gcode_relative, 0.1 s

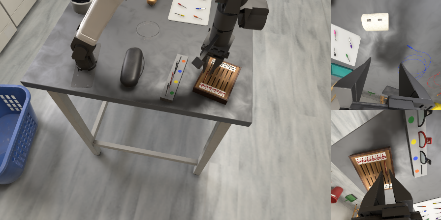R 461 -365 60, 0 0 -100, -91 42 0, 18. L 400 291 111, -1 -7 -100, -3 100 -7, 75. Camera 320 -828 620, 2 49 -87, 100 1 3

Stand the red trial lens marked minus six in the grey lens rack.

T1 G91 G1 X0.8 Y0.0 Z-0.2 A0.0 B-0.2 C0.0 S18.0
